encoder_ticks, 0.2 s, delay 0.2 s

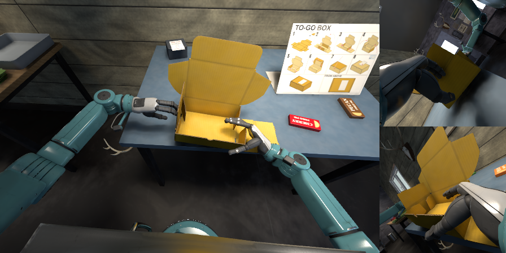R joints 7 29 -16 93 128 -42 -27, 453 -118 867, -4 99 -12, 97 7 22, 96, tips 15 -14 122, 21 106 124, 5 108 124. L joints 41 31 -32 75 122 -68 -101, 519 107 887, 22 -70 -68, 15 71 -69, 54, tips 15 -11 124, 21 -79 125, 4 -82 125. Torso joints 280. Base. Head 4 54. Camera 152 5 1325, 59 4 -81, 7 -100 0
2131,2373,1871,3101,3499,1567,1746,96,15,-14,122,21,106,124,5,108,124,2512,2402,1687,2896,3440,1269,899,54,15,-11,124,21,-79,125,4,-82,125,280,0,0,2048,2094,2662

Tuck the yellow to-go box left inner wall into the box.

2133,2372,1867,3101,3498,1571,1752,96,15,-13,122,21,106,124,4,107,124,2509,2414,1700,2880,3450,1243,884,59,16,-11,124,22,-88,125,4,-84,126,280,0,0,2048,2095,2662
